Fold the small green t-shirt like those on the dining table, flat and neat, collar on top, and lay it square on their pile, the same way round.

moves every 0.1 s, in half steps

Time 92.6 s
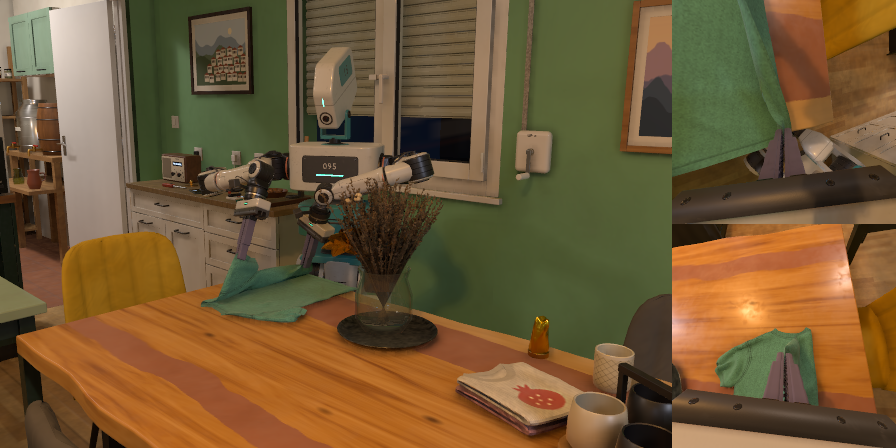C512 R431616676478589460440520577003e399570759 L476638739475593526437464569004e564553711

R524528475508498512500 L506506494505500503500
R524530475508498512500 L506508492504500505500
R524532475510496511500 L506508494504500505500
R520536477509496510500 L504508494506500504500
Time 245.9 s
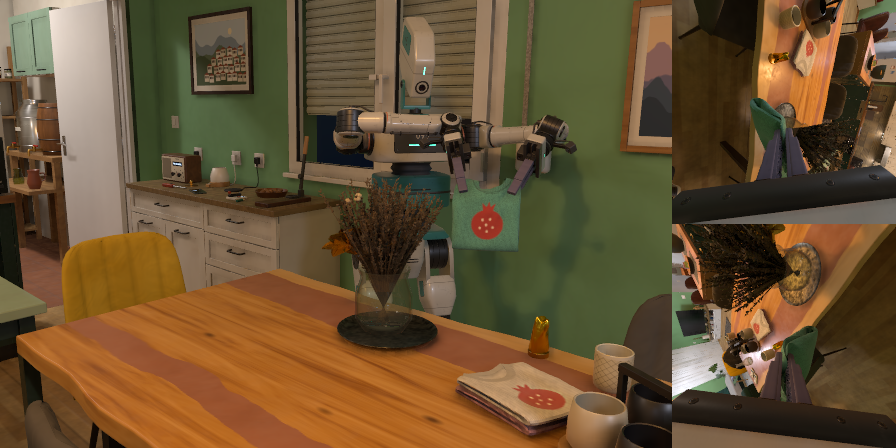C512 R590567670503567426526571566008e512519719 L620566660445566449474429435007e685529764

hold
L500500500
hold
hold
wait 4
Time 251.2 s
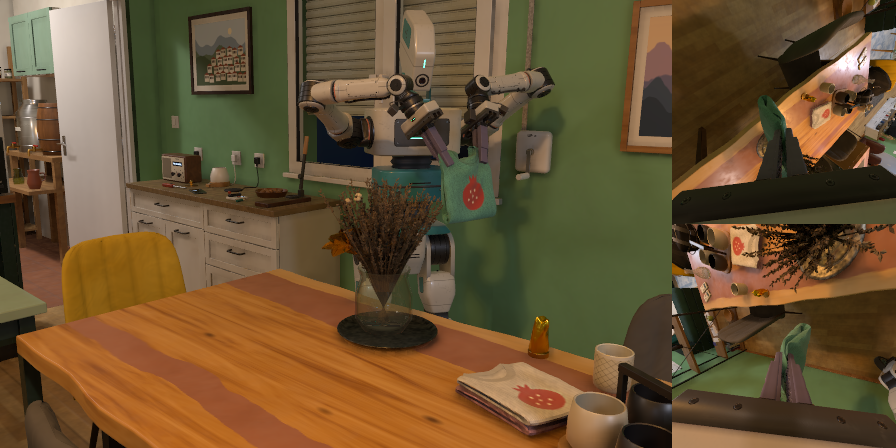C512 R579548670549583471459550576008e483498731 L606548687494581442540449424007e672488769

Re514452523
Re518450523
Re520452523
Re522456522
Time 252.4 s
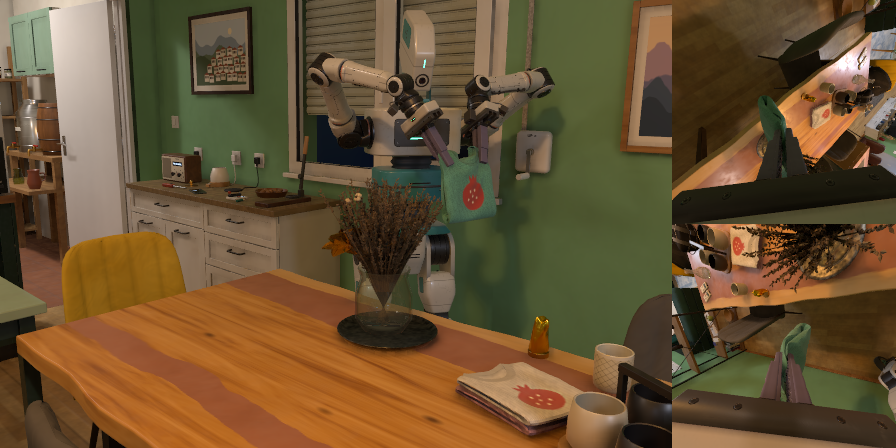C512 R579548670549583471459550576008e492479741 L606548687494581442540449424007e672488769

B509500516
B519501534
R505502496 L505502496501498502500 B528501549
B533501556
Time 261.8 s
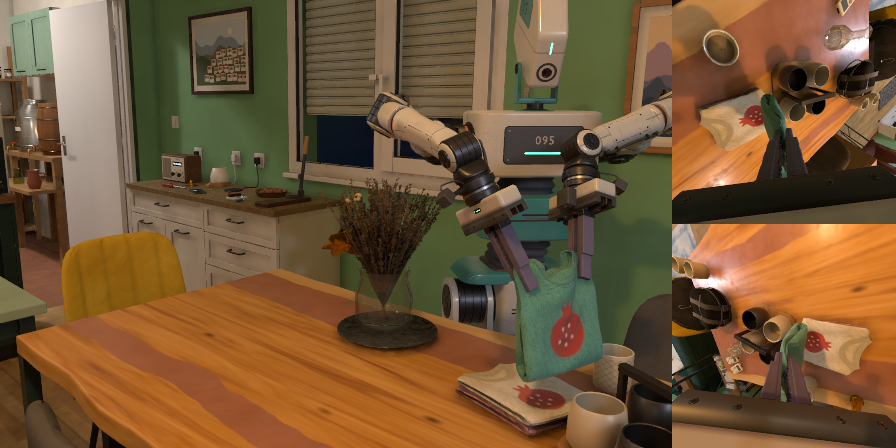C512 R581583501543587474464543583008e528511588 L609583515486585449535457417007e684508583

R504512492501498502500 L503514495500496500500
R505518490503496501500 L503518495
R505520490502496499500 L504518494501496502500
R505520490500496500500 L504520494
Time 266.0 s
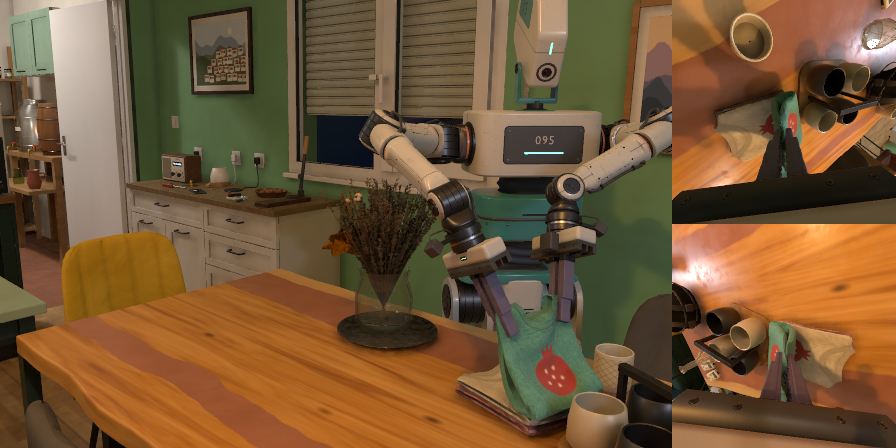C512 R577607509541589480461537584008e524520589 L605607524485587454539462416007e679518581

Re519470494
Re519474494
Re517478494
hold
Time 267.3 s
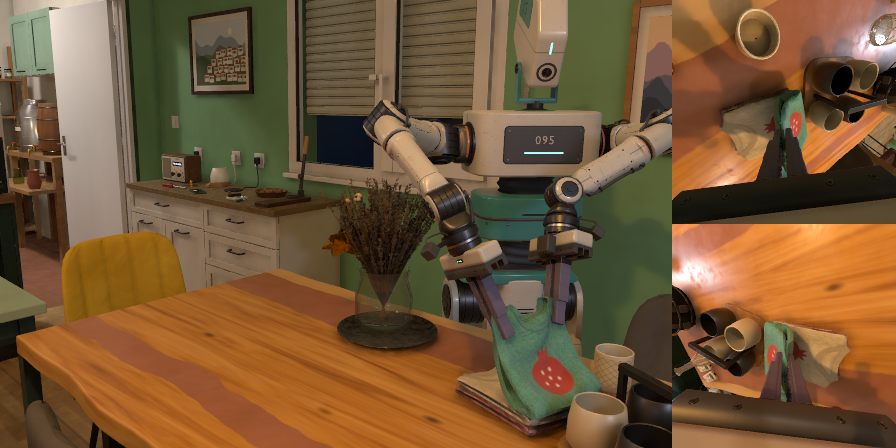C512 R575610512541590482462535585008e526516588 L603609527483588455538464415007e679519581

R492518520505500503500e489510506 L491518518505500503500
R490520520505500503500e486512509 L489518518505500503500
R489522518505500503500e489514506 L489520518505502503500
R490522516505500503500e489518506 L489522516505502503500
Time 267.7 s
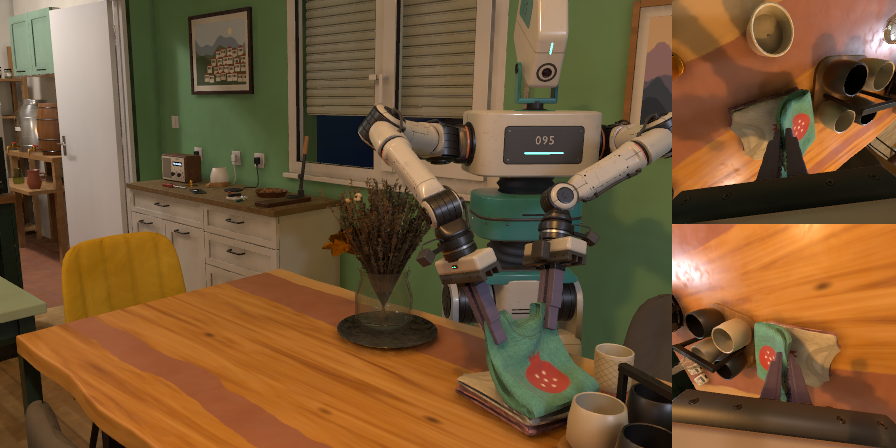C512 R573614516539591485461531586008e524518590 L601614531481589458539468414007e678521581

R490522516505502503500e485524507 L492522515505500503500
R491524518505502503500 L492522515505500503500
R490524516505500503500 L492524515505500503500
R492522513505500503500e496516501 L494524513505500503500
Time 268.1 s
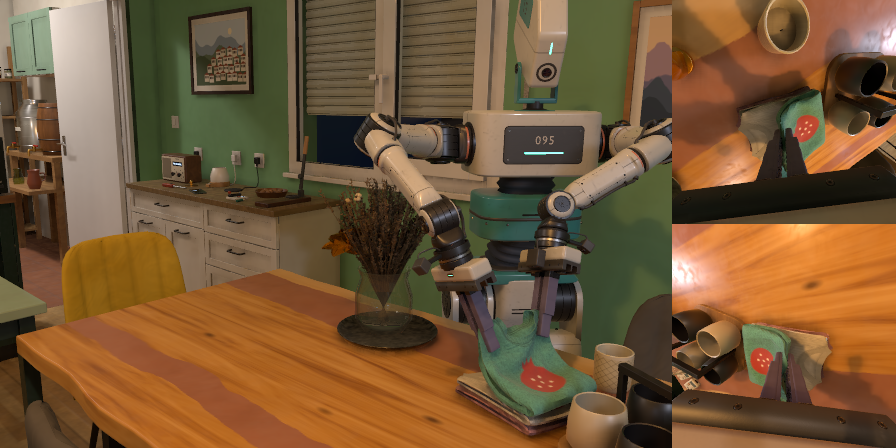C512 R571619519537592487461528588008e522522590 L599618534480590461539471412007e677525580

R494520513505500503500e496516501 L495520510505500503500
R495518510505500503500e499516498 L495518510
R496514508e498512501 L496514508503502501500
R497510505 L497510505
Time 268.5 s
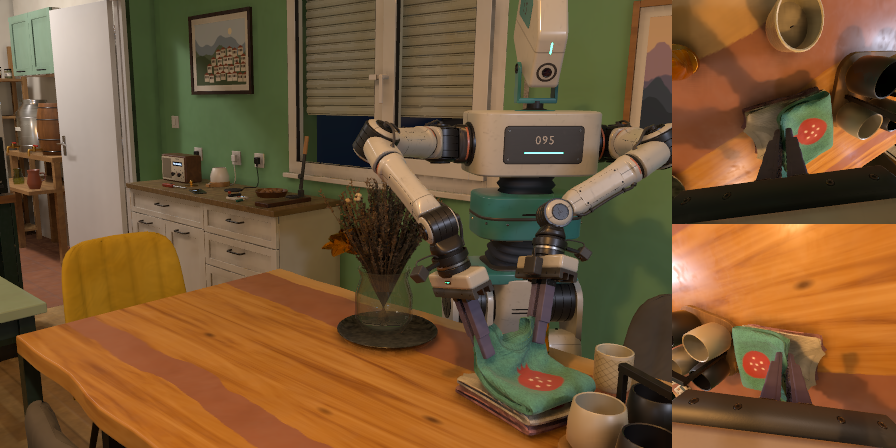C512 R569623522536593490461524589008e521526591 L598623536478591464539474412007e677528580

hold
hold
hold
R500506500503500501500 L499504503502498499500
R499510503e501512497 L497508505504496499500
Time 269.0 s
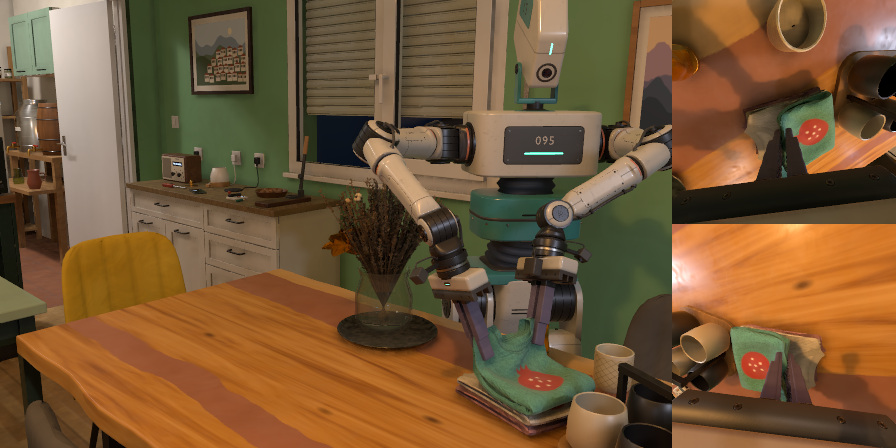C512 R569624522535593491461524589008e521526590 L598624537478591465539475411007e676528580

R498514507e494518502 L498512507
R496516508503500501500e497512503 L496514508503500501500
R498516507e501512497 L496516508
R498516507503500501500 L496516508503500501500
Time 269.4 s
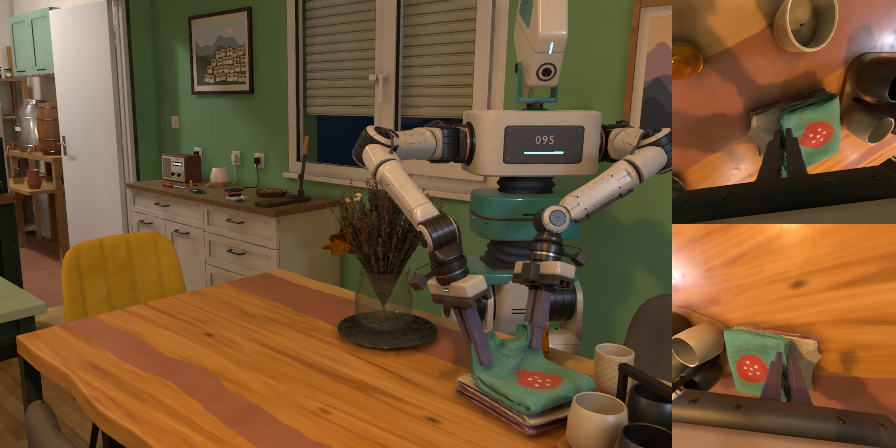C512 R569627524535593492460522589008e520530591 L597627538479592466540476411007e675530580

R496518508503500501500 L497516509
R496516508503500501500 L499516509503500501500
R498512507 L498514507
R497510505 L499512504503500501500
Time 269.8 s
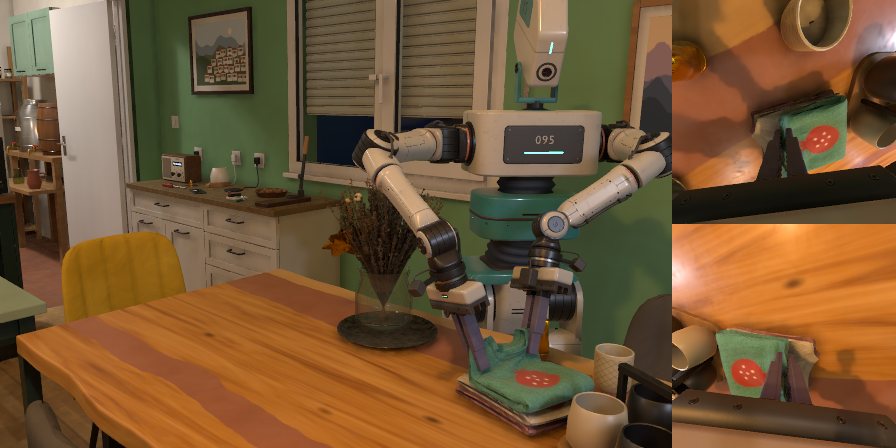C512 R568631525534594493460521589008e520531591 L596630540478592467540478411007e675532581

R497508503
hold
R500500500 L500500500
R500500500503500501500
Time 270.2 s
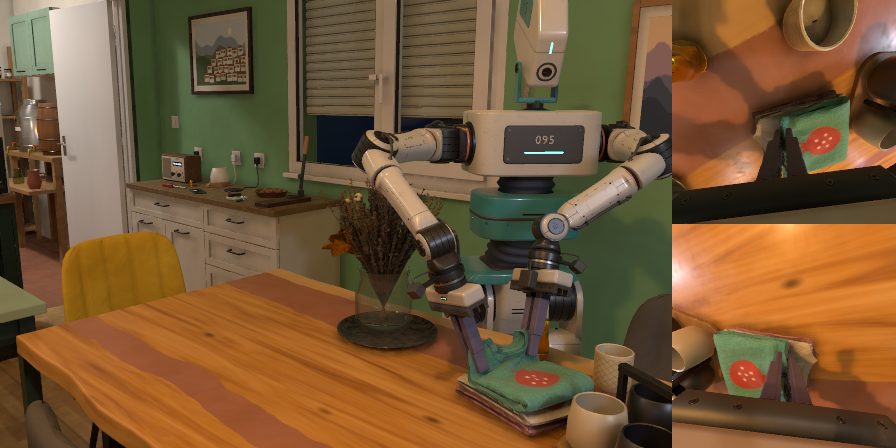C512 R568632525534594493460521589008e520532591 L596631540478592468540479411007e675533581

hold
hold
R502500499498500501518 L499500498500498500519
R503500497498498501528 L500500494498500501529
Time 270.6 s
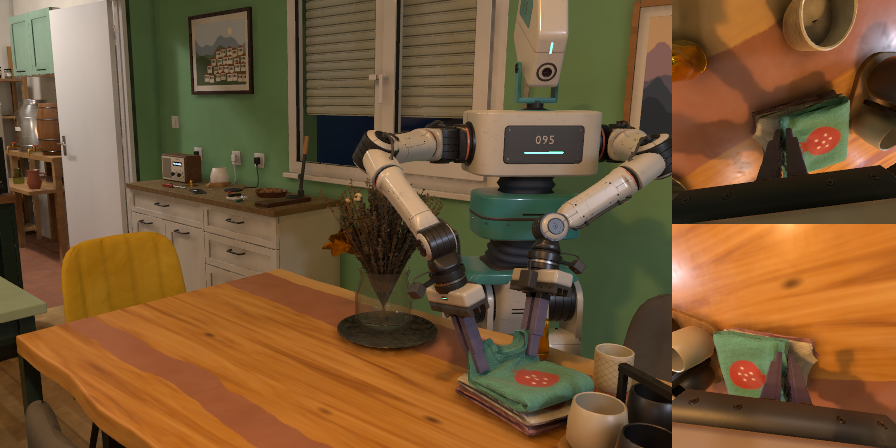C512 R568632525534594494460520589008e521531591 L596631540478592468540479411007e674533581

R504498492 L503500491
R505498490500500500524 L505500490501500502532
R505498490 L505498490
R504498492 L504498492
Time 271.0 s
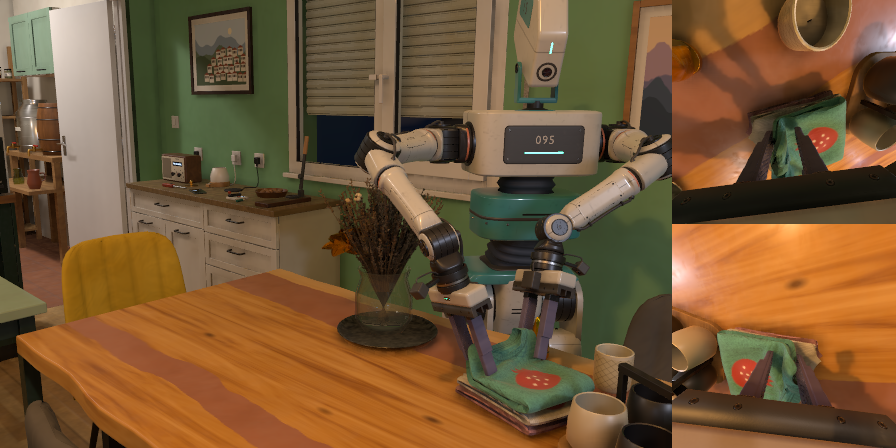C512 R569631524534594493459521589040e522532590 L597631538477592467541478411039e676533580

R502498493 L503498495
hold
R499500504503500501500 L499500504502500499500
R497500511505500503500 L497500511504500501500
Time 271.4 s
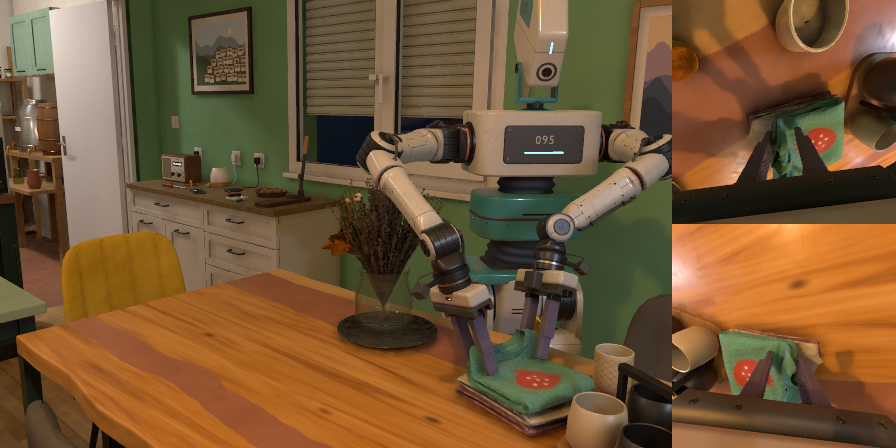C512 R569631523533594494459520589040e523532589 L597631538477592468541479411039e676533580

R497500516507500502500 L495502516508500504500
R493500517508500504500 L491504518508500504500
R490502520509500503500 L489504518508500504500
R490502520509500503500 L488502521510500505500
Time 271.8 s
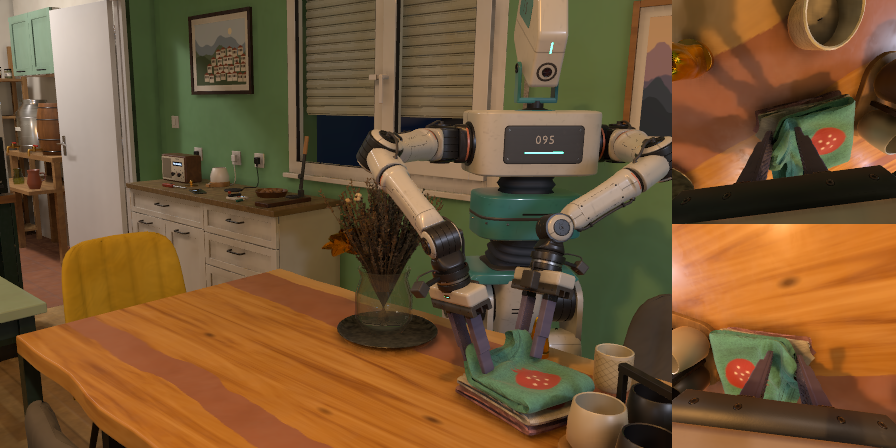C512 R568631527531595499459514590040e523531589 L595631542474593473541485410039e677534580

R489502523510500505500 L489504523510500505500
R490500520510500505500 L490504520510500505500
R492500513 L494500515
hold
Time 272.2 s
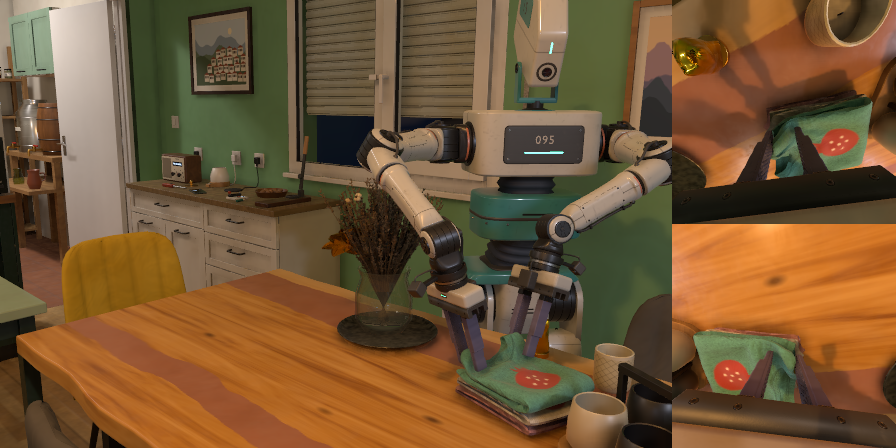C512 R565631531528596505459507591040e523531589 L593632546471593479542492409039e677536580

L498500501
hold
hold
hold
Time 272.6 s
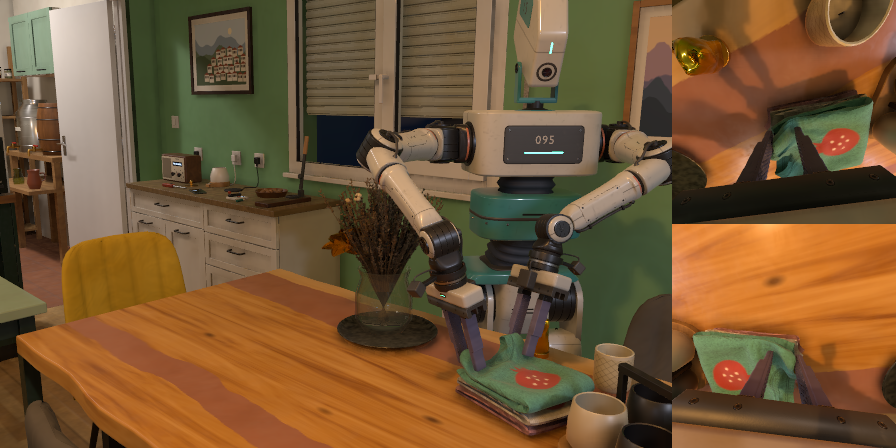C512 R565631531528596505459507591040e523531589 L593632546471593479542492409039e677536580

R495500510506500504500 L495500510505500503500
R490500520511500507500 L490500520510500505500
R489500523512500504500 L489500523512500504500
R489500523512500504500 L487500525512500504500
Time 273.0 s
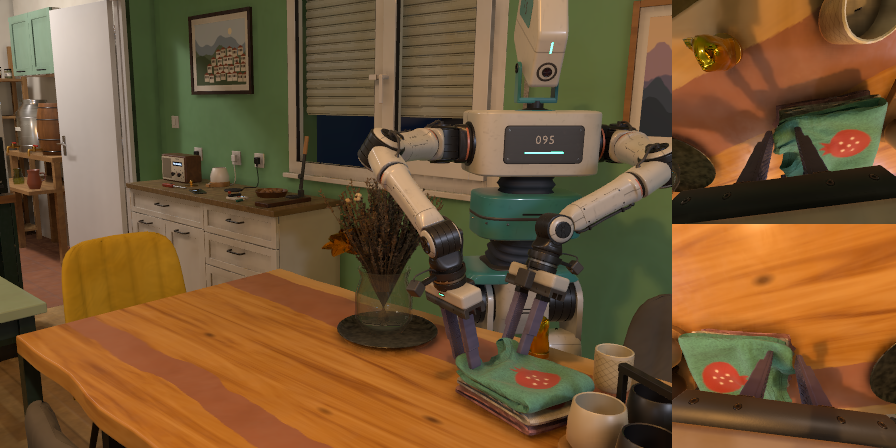C512 R564631534525596511459500591040e524530588 L591632549469594485542499409039e678538580

R487500523510500505500 L485500526510502505500
R487498523510500505500e496504501 L487498523510500505500
R489498523510500505500e496508501 L489498523510500505500
R490500520510500505500e498506501 L490500520510500505500
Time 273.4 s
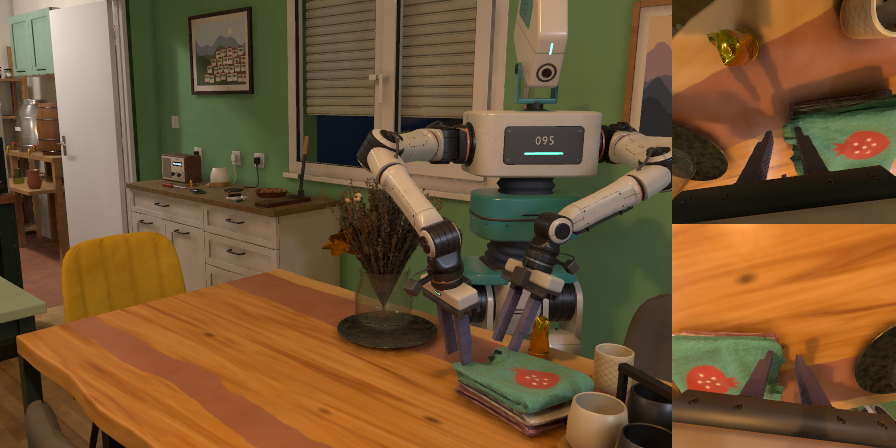C512 R560631540521596520459490591040e523531589 L588631555465593493541509409039e678540580

R489500518510500505500e500506500 L490500520510500505500e503504501
R491500518509500503500 L491500518508500504500
R492500515508500504500 L492500515507500502500
R494500513 L494500513507500502500
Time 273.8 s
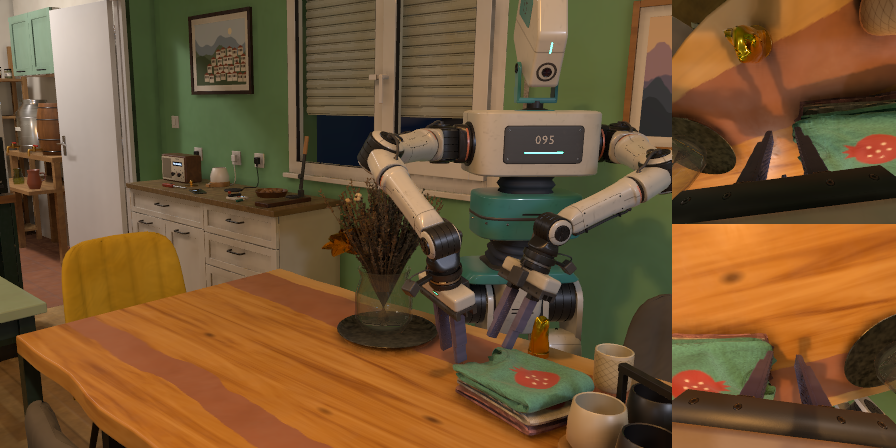C512 R559631543518595525459484590040e523532588 L586631559462593498541515410039e678541581

R496500506503500501500 L496500508
R499500503
hold
hold
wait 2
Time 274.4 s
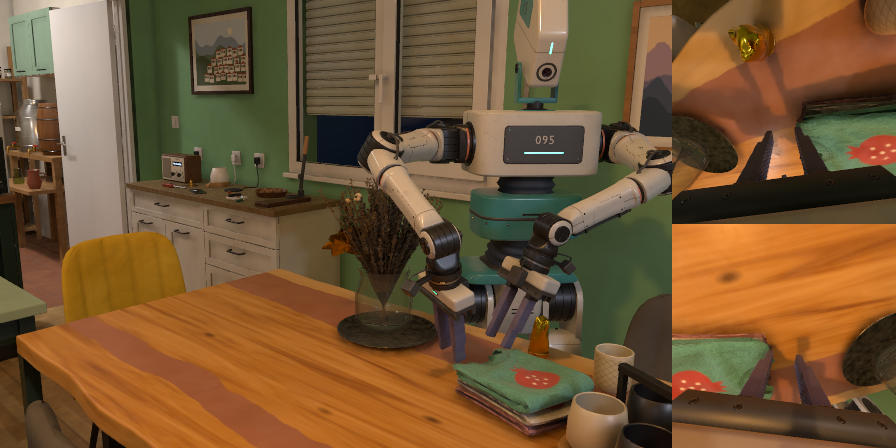C512 R558631544518595527460482590040e523532589 L586631560462592500541517410039e678542581

R498486501 L501482497
R496472501 L503464497498502501500
R498460501497500499500 L503454497
R502450499495500497513 L501450497496500499513
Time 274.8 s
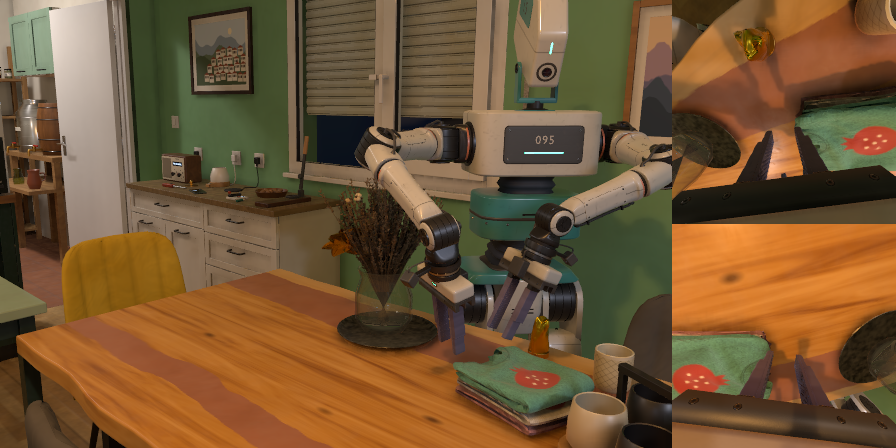C512 R558626544518595526459483590040e521529590 L586625559461592499540516410039e680538580

R503442497492500496500 L503442495492500496500
R506434494490500495525 L506434492490500495526
R512424486485500492500e477460526 L512426486485500492500
R520418479480498490520 L521420480480500490537
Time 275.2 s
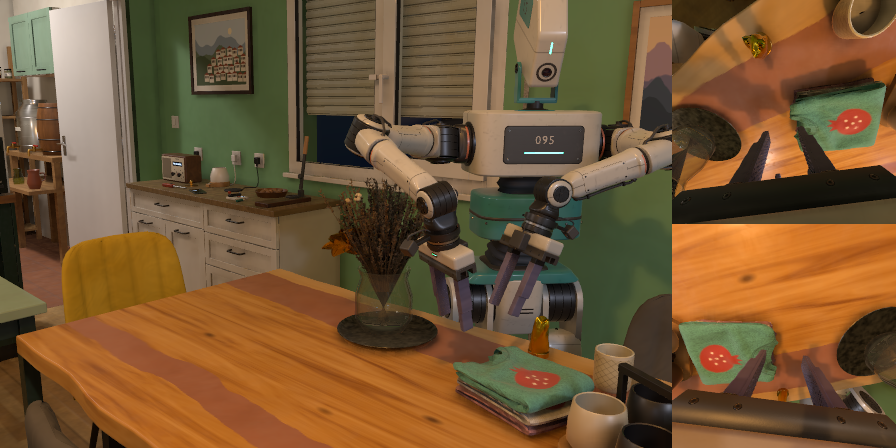C512 R559611542522596517459493591065e516521596 L588610557465593491541506409062e681526580

R524416475477500489500 L524416475477500489500
R525414475475500487512 L523414474475500487513
R522416478477500489500 L520416479477500489500
R519418481482500491513 L518420484480500490512e500434519
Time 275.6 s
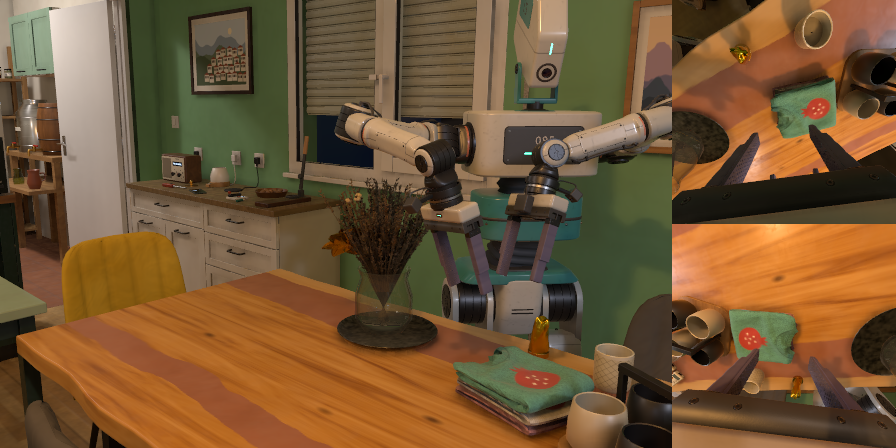C512 R565592537530595500459513590090e510515603 L593591552473593474540486410090e683510582

R516424484485500492500 L517424486484500490500e501440521
R515428489485500492512 L515428489487500492513
R512434492487500494500 L512434492488500496500
R511440494490500495513e496480514 L511442494490500495512
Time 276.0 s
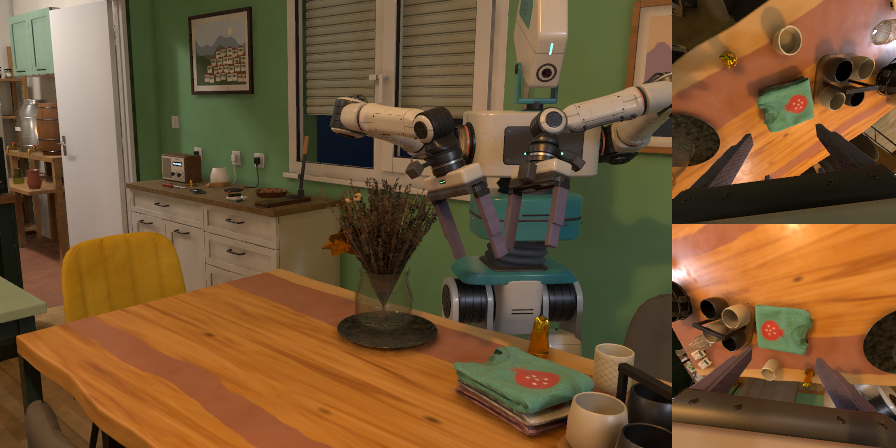C512 R568575535535593489460526588115e507512608 L596575549479590463539474412116e683498587

R509450495492500496500 L509450495492500496500
R508460498494500496500 L507458496493500498500
R504478499 L505476496
R502492499 L499494498499500498500
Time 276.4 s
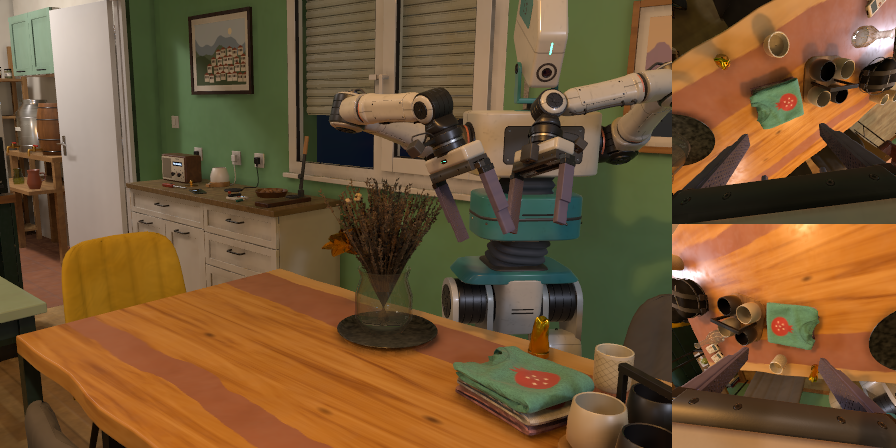C512 R569567534538591485461531587128e507509610 L598566549480589459539468413128e684493589

hold
hold
hold
hold
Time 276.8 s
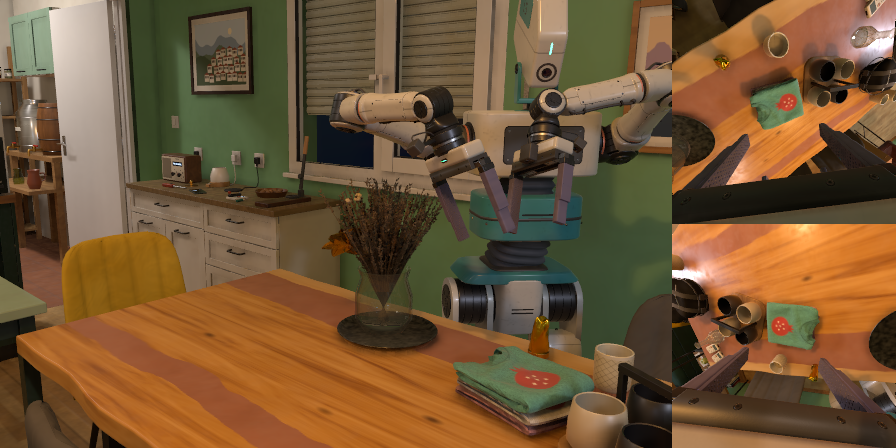C512 R570566534538591485461531587128e507509610 L598566548481589459538468413128e684494589

hold
hold
hold
hold
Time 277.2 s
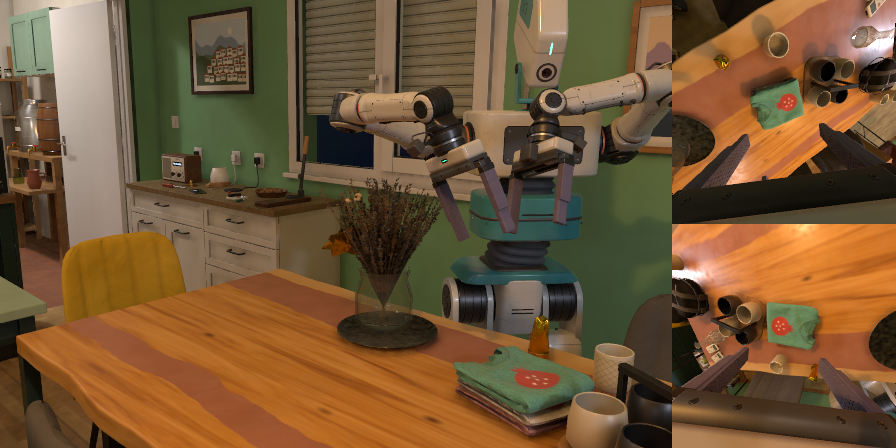C512 R570566534538591485461531587128e507509610 L598566548481589459538468413128e684494589

hold
hold
hold
hold
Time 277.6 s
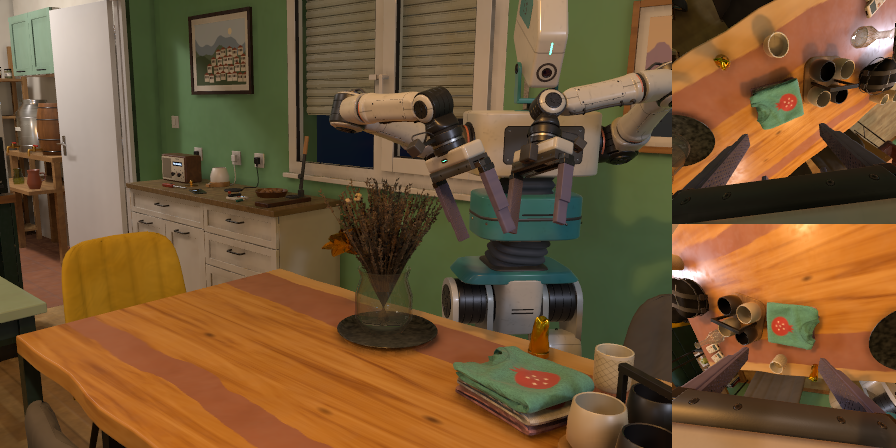C512 R570566534538591485461531587128e507509610 L598566548481589459538468413128e684494589

done
